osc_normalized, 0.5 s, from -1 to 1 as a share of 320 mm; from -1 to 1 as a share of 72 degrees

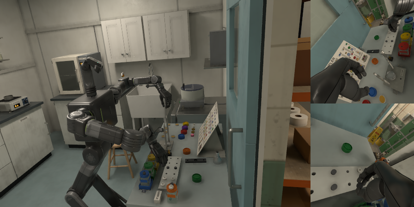R 402 -33 91, 0 0 -100, 78 -62 0, 11, tips 15 33 125, 24 58 126, 6 59 126, -10 41 58, -21 41 53. L 352 416 303, 0 0 -100, -77 64 0, 27, tips 15 -26 125, 24 -67 125, 6 -68 125, -10 -40 66, -21 -39 60. Base. Camera 704 -1139 867, -25 91 -32, 97 23 -10

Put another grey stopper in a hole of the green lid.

[-0.266, -0.021, 0.100, 0.004, -0.001, 0.103, 1.00, -0.001, -0.005, 0.001, 0.003, 0.004, 0.001, 0.003, 0.003, 0.002, 0.000, 0.000, 0.000, -0.001, 0.000, 0.004, -0.002, 0.000, 0.000, 0.000, 0.000, 0.000, 0.44, 0.000, 0.000, 0.000, 0.000, 0.000, 0.000, 0.000, 0.000, 0.000, 0.000, 0.000, 0.000, 0.000, 0.000, 0.000, 0.000, 0.000, 0.000]
